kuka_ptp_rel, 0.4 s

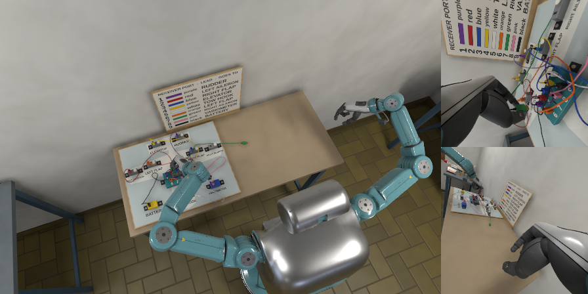R joints 101 81 -62 89 124 -81 -22, 474 -389 242, -4 31 -95, 75 64 18, 15, tips 15 26 124, 15 68 126, 7 44 74. L joints 136 63 -124 119 50 -83 44, 536 413 148, 2 62 -79, -100 1 -2, 4, tips 15 -34 124, 16 -60 125, 7 -45 62. Torso joints 230. Base. Camera 28 336 1356, 41 -13 -90, -33 -94 -2

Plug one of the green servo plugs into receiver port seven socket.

R: PTP_REL {A1 0.03, A2 -0.01, A3 0.01, A4 0.07, A5 -0.03, A6 0.01, A7 0.08}
R: GRIP(15.0)
L: PTP_REL {A1 -0.77, A2 0.18, A3 -0.20, A4 0.11, A5 -0.81, A6 0.36, A7 0.52}
L: GRIP(0.0)
